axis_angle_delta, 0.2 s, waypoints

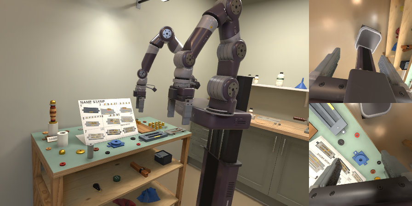R 336 -238 1119, 0 0 -100, 0 100 0, 94. L 274 232 1193, -1 0 -100, 20 -98 0, 94. Base. Camera 553 849 1363, -27 -95 -18, -96 26 10

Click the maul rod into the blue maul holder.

right position: 0.1 0.0 0.0; rotation: 0.77 -0.63 -0.09 0.1
left position: 0.1 0.0 -0.1; rotation: 0.15 0.82 -0.56 0.5
base: 0.0 -5.3 12.9
